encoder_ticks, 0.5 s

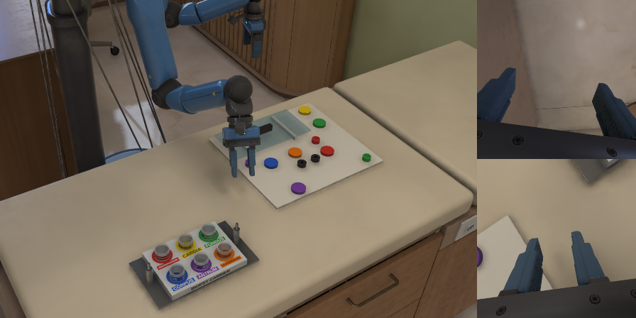R joints 60 10 114 -18 -99 -149, 257 -659 865, -7 -50 -87, -99 13 0, 37. L joints -18 22 93 0 -115 18, 529 67 816, 0 0 -100, 0 100 0, 94. Torso joints 598. Base. Camera -171 -1821 1925, 26 73 -63, 95 -30 4
2732,2162,3345,1844,924,350,37,1840,2297,3105,2047,741,2256,94,598,0,0,2048

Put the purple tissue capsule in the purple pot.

2564,2063,3428,1796,902,452,37,1840,2297,3105,2048,742,2256,94,598,0,0,2048
